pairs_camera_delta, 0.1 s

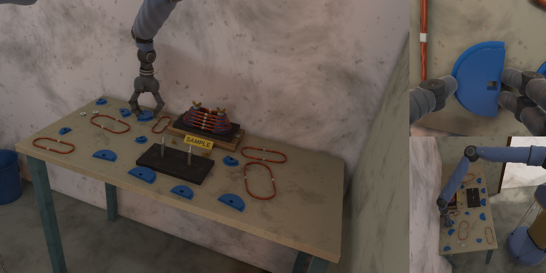R -260 -108 1474, -9 85 51, -98 -16 10, 49, tips 0 -36 176, 15 36 178, -15 36 178. Base. Camera 702, 9 -86 -51

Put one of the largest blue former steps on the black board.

position x=+0 y=-1 z=-2 rotation rx=+0.0 ry=+0.0 rz=-0.1 grip=-15 thumb thumb_x=+0 thumb_y=+14 thumb_z=-4 index index_x=+0 index_y=-10 index_z=-2 middle middle_x=+0 middle_y=-11 middle_z=-3 | base forward=+0 left=+0 turn_left=+0.0
